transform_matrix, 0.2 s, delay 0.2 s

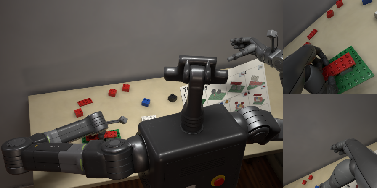R 370 -335 383, 51 74 -43, 82 -57 -1, 96, tips 15 -12 123, 21 106 124, 4 106 125, -13 107 122, -28 104 102. L 410 180 27, 0 -5 -100, -99 13 0, 16, tips 17 -25 106, 17 -68 108, 6 -45 62, -10 -43 55, -22 -42 50. Base. Camera -701 433 1297, 69 -26 -67, -33 -94 3
right matrix: 0.251 0.821 0.513 0.370 0.351 -0.571 0.742 -0.335 0.902 -0.006 -0.432 0.383; gripper: 0.096; thumb: 0.015 -0.012 0.123; index: 0.021 0.106 0.124; middle: 0.004 0.106 0.125; ring: -0.013 0.107 0.122; little: -0.028 0.104 0.102
left matrix: -0.133 -0.991 -0.002 0.410 -0.990 0.133 -0.050 0.180 0.050 -0.005 -0.999 0.027; gripper: 0.016; thumb: 0.017 -0.025 0.106; index: 0.017 -0.068 0.108; middle: 0.006 -0.045 0.062; ring: -0.010 -0.043 0.055; little: -0.022 -0.042 0.050
base: 0.000 0.000 0.000

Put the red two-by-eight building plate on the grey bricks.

right matrix: 0.251 0.821 0.512 0.369 0.351 -0.571 0.743 -0.335 0.902 -0.007 -0.431 0.384
left matrix: -0.133 -0.991 -0.002 0.409 -0.990 0.133 -0.050 0.179 0.050 -0.005 -0.999 0.022; gripper: 0.001; thumb: 0.017 -0.031 0.104; index: 0.018 -0.060 0.105; ring: -0.010 -0.043 0.056; little: -0.021 -0.042 0.051
